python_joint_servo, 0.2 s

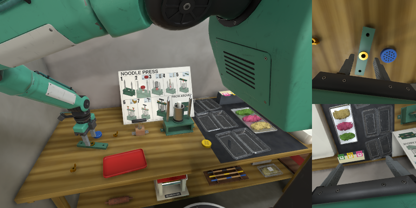R joints 76 49 -79 103 81 -92 53, 584 -256 1126, 0 0 -100, 0 100 0, 110. L joints 40 72 -86 85 76 -44 -88, 423 557 808, 2 -1 -100, 96 -29 2, 50. Torso joints 830. Base. Camera -182 326 1346, 84 -14 -52, -17 -99 -2
right.servo_j([1.323, 0.856, -1.380, 1.795, 1.412, -1.608, 0.920])
right.gripper.move(0.110)
left.servo_j([0.694, 1.257, -1.499, 1.491, 1.318, -0.771, -1.535])
left.gripper.move(0.050)
torso.move(0.830)
base.move(0.000, 0.000, 0.000)

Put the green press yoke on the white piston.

right.servo_j([1.323, 0.857, -1.380, 1.796, 1.412, -1.608, 0.921])
left.servo_j([0.689, 1.244, -1.501, 1.476, 1.306, -0.765, -1.540])
